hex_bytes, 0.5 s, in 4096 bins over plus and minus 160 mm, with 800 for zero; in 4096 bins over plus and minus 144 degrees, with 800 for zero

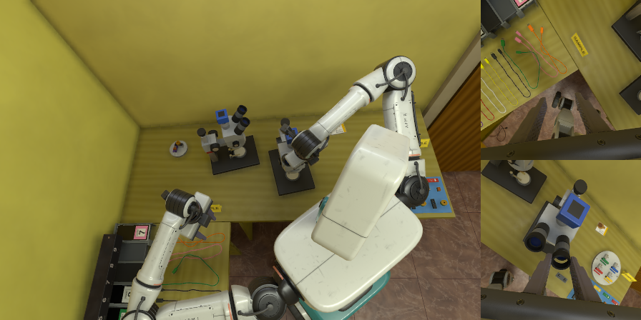R 94 916 462, 9 94 32, 85 -24 48, 38. L -257 912 225, 0 100 0, 43 0 90, 60. Base. Camera 1240, -14 88 45, 99 16 0

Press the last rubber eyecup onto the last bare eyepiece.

82E80288A800800800FEF80080080080080080088F800800800
